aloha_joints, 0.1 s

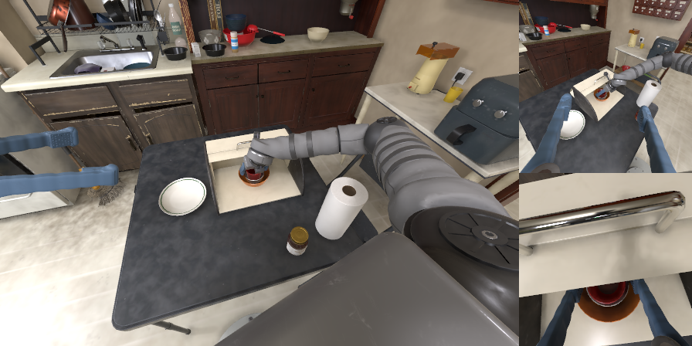R joints 69 50 -95 99 -160 73 58, 624 -306 798, 51 -13 -85, -24 -97 0, 90. L joints 62 61 -35 136 -103 68 -15, 432 90 1210, 37 -81 -45, -92 -39 -5, 124. Camera 89 -38 1426, 59 -33 -74, -49 -87 0
[1.085, 1.058, -0.607, 2.372, -1.794, 1.187, -0.255, 1.00, 1.212, 0.877, -1.656, 1.725, -2.790, 1.279, 1.019, 0.72]

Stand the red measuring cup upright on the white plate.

[1.085, 1.058, -0.606, 2.371, -1.793, 1.187, -0.256, 1.00, 1.198, 0.867, -1.653, 1.701, -2.794, 1.258, 1.023, 0.72]
